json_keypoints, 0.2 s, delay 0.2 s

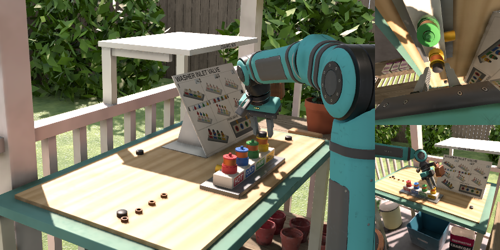R 672 -289 113, 20 -37 -91, 87 49 0, 36. Base. Camera -384 609 517, 83 -49 -27, -51 -86 2
{"arm": {"points": [647.3, -244.7, 221.6, 647.6, -302.3, 112.8, 695.9, -274.9, 112.5]}, "base": [0.0, 0.0, 0.000]}

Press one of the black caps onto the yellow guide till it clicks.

{"arm": {"points": [671.0, -284.7, 232.6, 648.7, -302.7, 112.9, 696.9, -275.3, 112.6]}, "base": [0.0, 0.1, 0.000]}
